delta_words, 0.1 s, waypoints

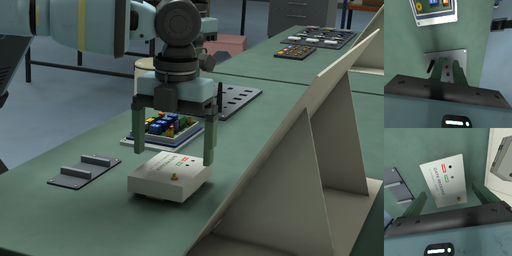R -14 345 963, 1 100 0, 92 -1 -38, 109. L 9 309 1398, 0 100 -1, -74 1 67, 24. Base. Camera 412, 1 30 95, 100 -5 0

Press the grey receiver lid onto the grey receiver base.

R up 1 L right 14 up 1 away 22 cw 18 B500500500
